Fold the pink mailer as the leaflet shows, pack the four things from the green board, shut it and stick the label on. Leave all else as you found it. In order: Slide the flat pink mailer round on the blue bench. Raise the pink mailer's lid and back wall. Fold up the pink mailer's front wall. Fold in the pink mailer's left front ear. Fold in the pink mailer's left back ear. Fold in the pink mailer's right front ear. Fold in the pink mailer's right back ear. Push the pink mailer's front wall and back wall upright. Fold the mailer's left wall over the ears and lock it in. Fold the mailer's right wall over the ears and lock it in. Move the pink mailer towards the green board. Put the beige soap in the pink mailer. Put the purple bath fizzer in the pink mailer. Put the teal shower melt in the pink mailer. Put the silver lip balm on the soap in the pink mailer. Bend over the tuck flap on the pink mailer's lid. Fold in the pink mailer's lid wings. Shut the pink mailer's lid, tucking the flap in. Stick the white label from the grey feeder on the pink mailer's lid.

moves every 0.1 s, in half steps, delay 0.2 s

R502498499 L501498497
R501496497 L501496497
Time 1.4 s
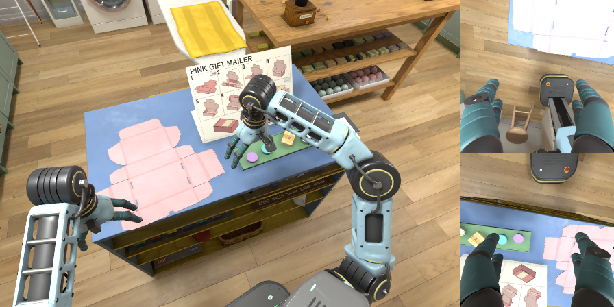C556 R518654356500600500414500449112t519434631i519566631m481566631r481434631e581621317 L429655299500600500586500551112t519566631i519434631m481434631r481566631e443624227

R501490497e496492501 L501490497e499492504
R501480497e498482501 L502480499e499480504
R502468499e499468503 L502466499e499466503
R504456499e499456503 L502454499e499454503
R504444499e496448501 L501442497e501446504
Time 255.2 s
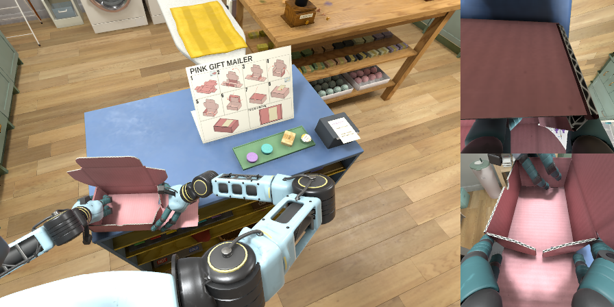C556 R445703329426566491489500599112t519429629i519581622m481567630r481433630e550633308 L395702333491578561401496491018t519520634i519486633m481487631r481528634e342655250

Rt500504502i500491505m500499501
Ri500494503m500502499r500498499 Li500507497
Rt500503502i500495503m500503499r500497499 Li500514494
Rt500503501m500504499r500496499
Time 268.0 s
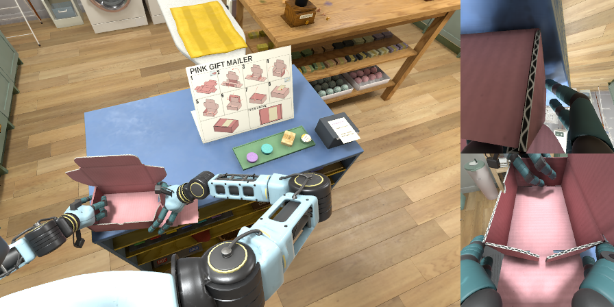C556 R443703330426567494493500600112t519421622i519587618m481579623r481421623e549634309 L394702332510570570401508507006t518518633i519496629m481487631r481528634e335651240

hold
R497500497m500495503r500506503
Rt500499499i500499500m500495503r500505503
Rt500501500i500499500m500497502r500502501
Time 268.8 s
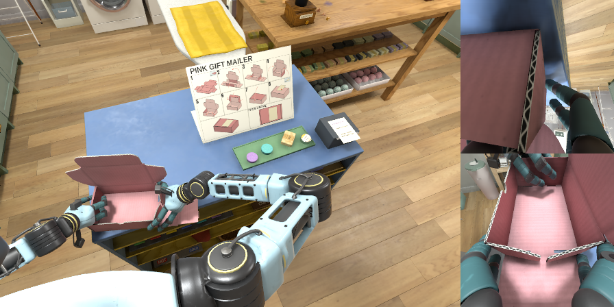C556 R443703330426567494492500600112t519430629i519589617m481570629r481435631e549634309 L394702332510570570401508507006t518518633i519496629m481487631r481528634e335651240

Ri500462515m500465505r500532503
R497502499500498500500t500518504i500472513m500481505r500517503
Rt500512503i500479511m500491503r500507502
R497500499t501509503i500483509m500497502r500503501
Rt501507502i500486508m500501500r500500501
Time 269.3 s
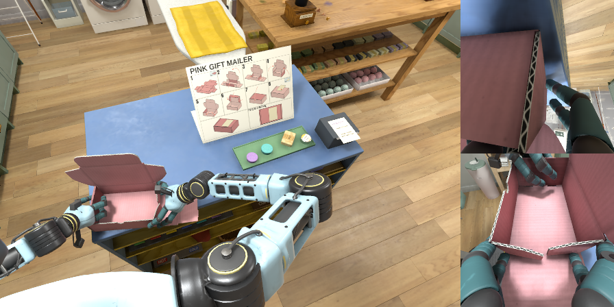C556 R443703330426567494492500600112t518436631i519588618m481561632r481443634e549633309 L394702332510570571401508507006t518519633i519496628m481487631r481528634e335651240

R499500496t501506502i500488507m500503500r500498500
Rt501506502i500490506m500504499r500497499
Rt501505502i500491505m500505499r500496499
Rt501504502i500492505
Rr500496499
Rt500504502i500493504m500506498
Rr500498499
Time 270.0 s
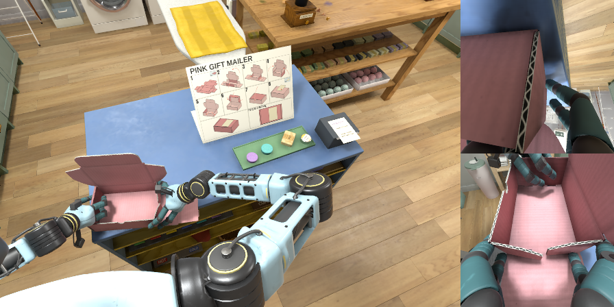C556 R444703330426567494492500600112t519434630i519588618m481561633r481439633e549633309 L394702332510570570401508507006t518518633i519496628m481487631r481528634e335651240

Ri500494504r500498499
Lt500508500i500498502
Lt500516499i500496503
Ri500494504 Lt500515498i500495503
Rt500504501 Lt500512498i500496502
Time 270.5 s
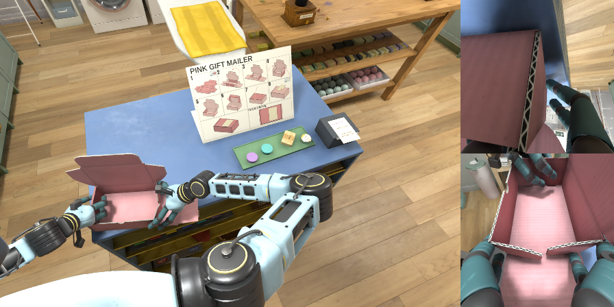C556 R443703330426567494492500600112t518433630i519588618m481561632r481436632e549633309 L395702332511570571401508507011t518522633i519495629m481487631r481528634e335651240

Lt500499500i500499500
Lt500495501i500502498
Lt500493501i500505496
Li500506496
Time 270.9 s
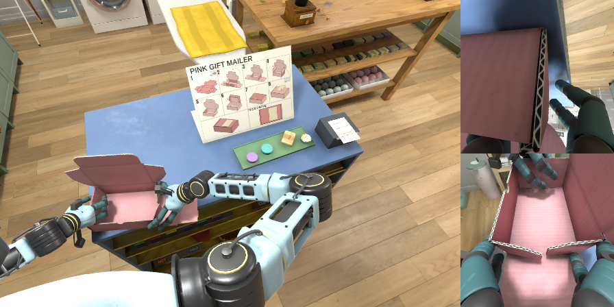C556 R443703330426567493491500600112t518434630i519588618m481561632r481436632e549633309 L395702332511570571401508507024t518532632i519491631m481487631r481528634e335651241

Li500508495
Li500508496
Li500508497
Li500507499
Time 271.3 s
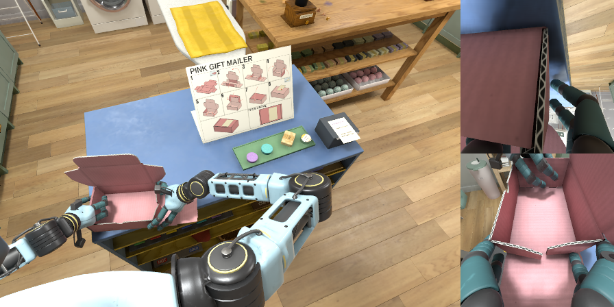C556 R443703330426567493491500600112t518434630i519588618m481561632r481436632e549633309 L395702332511570571401509507017t518528632i519495628m481487631r481528634e335651241

Li500504501
Li500501502
Li500497502
Li500494502
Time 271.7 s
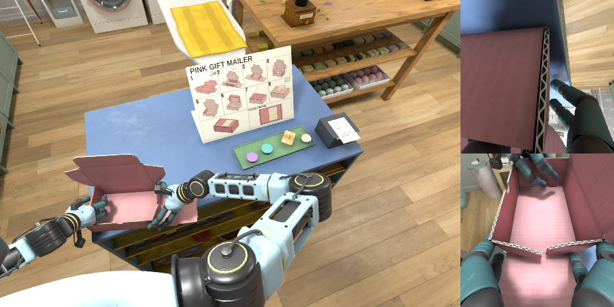C556 R443703330426567493491500600112t518434630i519588618m481561632r481436632e549633309 L395702332511570571401509507014t518528632i519498630m481487631r481528634e335651240

R500502500 L500498500498500501500i500493501
R500504500 L500500500496500499500i500493499
L500500500i500494499
R500506500 L498500501494500500500i500498498
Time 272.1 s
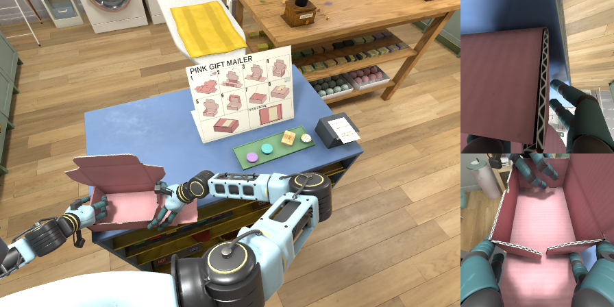C556 R443703330426567493491500600112t518434630i519588618m481561632r481436632e549633309 L395701332511570570401508507020t518528632i519492631m481487631r481528634e335651241

L499500503496500499500i500504497
L498500507i500511496
L499500511i500510498
L497500511i500507500
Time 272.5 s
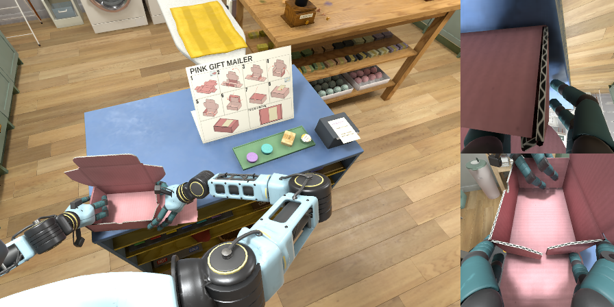C556 R443703330426567493491500600112t518434630i519588618m481561632r481436632e549634309 L395702333511572568401509506023t518528632i519489629m481487631r481528634e335650242

R501506497 L497498511i500507500
L497498511i500507500
L498498513i500506500
Rt500502501 L498498513i500503500
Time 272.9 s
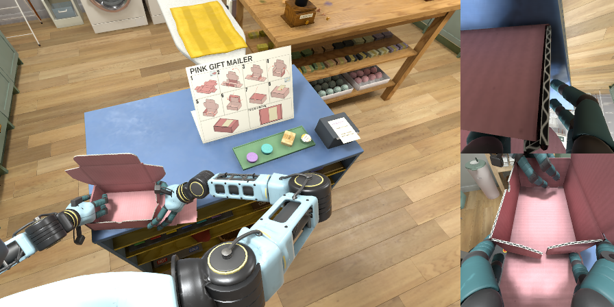C556 R443703330426567494491500600112t518435630i519588618m481561632r481436632e549634309 L395702334511573568401509506016t518528632i519496629m481487631r481528634e336650243

Li500500499
Li500496499
Li500493499
Li500493499
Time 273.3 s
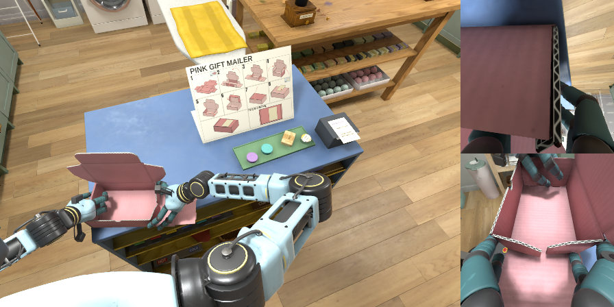C556 R443703330426567494492499600112t519435631i519588617m481561632r481436632e549634309 L394702336511572568401509506014t518528632i519497630m481487631r481528634e336651244

Li500494499
Li500498499
Li500503500
Li500507501
